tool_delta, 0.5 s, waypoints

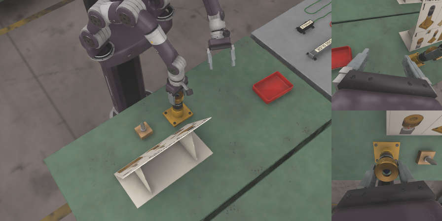R -6 1227 860, 0 100 0, -68 0 -73, 58. L 203 1151 977, 11 64 -76, -99 1 -14, 94. Base. Camera 1379, -4 84 54, 100 5 0

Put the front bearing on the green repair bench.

R489533439494506514490 L500500499
